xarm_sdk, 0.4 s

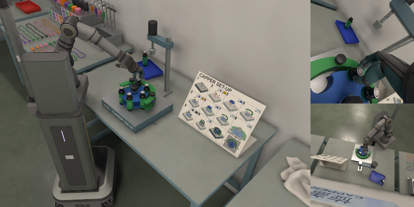R 56 -427 175, 0 -2 -100, 76 -64 1, 25, tips 13 20 104, 20 57 105, 5 57 106. Base. Camera -1281 -448 1082, 77 -5 -63, -5 -100 1
arm.set_servo_cartesian([56.0, -426.6, 174.7, 179.4, 0.8, 49.9])
arm.set_gripper_position(261)
arm.move_thumb(12.6, 19.5, 104.3)
arm.move_index(19.9, 57.0, 105.2)
arm.move_middle(5.2, 56.6, 105.7)
base.move(0.0, 0.0, 0.0)

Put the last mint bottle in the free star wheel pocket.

arm.set_servo_cartesian([59.8, -426.0, 188.3, 179.3, 0.8, 48.4])
arm.set_gripper_position(309)
arm.move_thumb(12.7, 18.4, 104.3)
arm.move_index(19.9, 60.0, 105.2)
arm.move_middle(5.2, 60.6, 105.7)
base.move(-0.2, 0.0, 0.0)
